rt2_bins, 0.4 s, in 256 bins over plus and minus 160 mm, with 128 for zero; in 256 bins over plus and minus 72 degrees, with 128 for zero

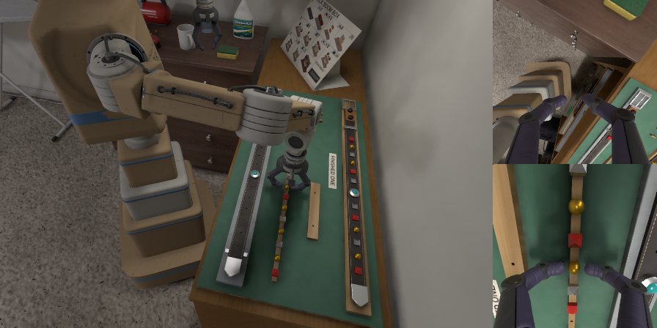R 421 -356 21, 0 0 -100, -87 49 0, 26, tips 0 -22 130, 0 21 130. L 308 236 213, 0 0 -100, 100 1 0, 25, tips 0 21 146, 0 -20 147. Base. Camera 102 -813 757, 23 61 -76, 95 -31 4

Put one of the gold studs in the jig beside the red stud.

0 128 128 128 128 128 128 222 128 132 129 128 124 128 128 128 128 128 128 128 205 128 128 128 128 128 128 128 128 128
